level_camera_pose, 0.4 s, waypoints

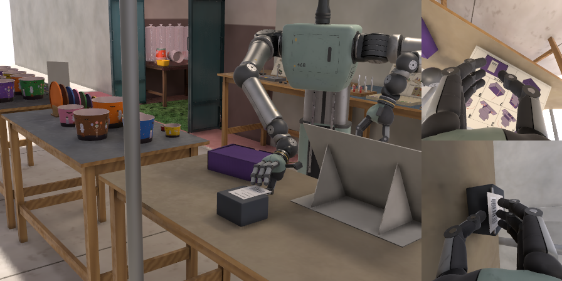R 169 545 1507, -45 32 -83, -27 -94 -21, 18, tips 0 -20 145, 23 20 146, 0 16 147, -23 18 147. L 553 455 1699, -40 89 -20, 82 24 -52, 22, tips 0 21 145, 23 -19 146, 0 -19 146, -23 -19 146. Base. Camera 625, 0 25 97, 100 -1 0
R542636627455532417473406479018t500500500i500500500m500500500r500500500 L638614675460589480582524448022t500500500i500500500m500500500r500500500 B500500500

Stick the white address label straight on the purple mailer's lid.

R542636626455532416473406478002t500508500i500494500m500491499r500492500 L638614675460589480581525447022
